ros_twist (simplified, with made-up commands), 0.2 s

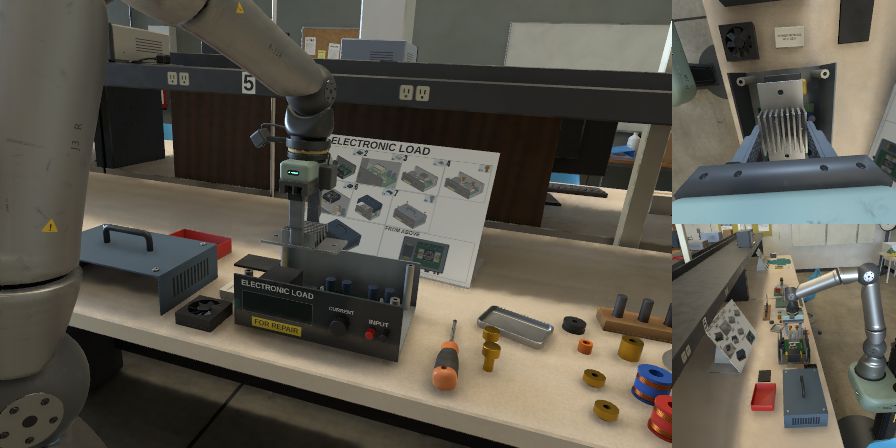R 453 -114 154, 0 0 -100, 100 -1 0, 59. Base. Camera -194 -362 388, 91 28 -30, 31 -95 6

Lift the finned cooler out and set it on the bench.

twist: {linear: {x: -0.002, y: 0.235, z: -0.002}, angular: {x: 0.00, y: 0.00, z: 0.00}}
gripper: {position: 0.049}
cmd_vel: {linear: {x: 0.000, y: 0.000}, angular: {z: 0.00}}
